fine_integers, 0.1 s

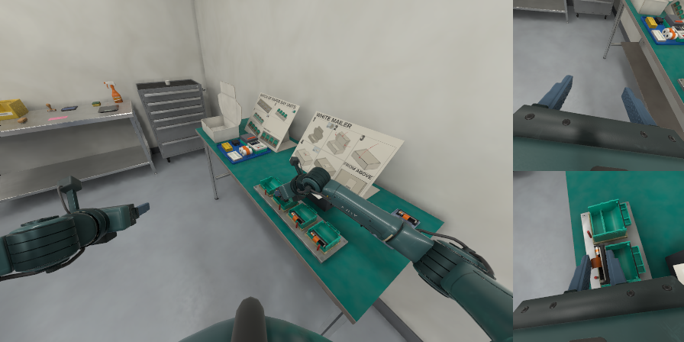R 606 -113 84, 58 33 -74, 50 -87 0, 26. L 433 335 192, 80 16 -58, 19 -98 -1, 83. Base. Camera 117 -3 546, 81 -2 -59, -3 -100 0
60580,-11282,8410,-26793,-7140,-10304,2628,43335,33511,19218,-26946,-2507,-13952,8304,0,0,0

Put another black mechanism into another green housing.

60607,-11362,7562,-26784,-7141,-10304,1545,43338,33506,19219,-26947,-2506,-13952,8304,6,8,0
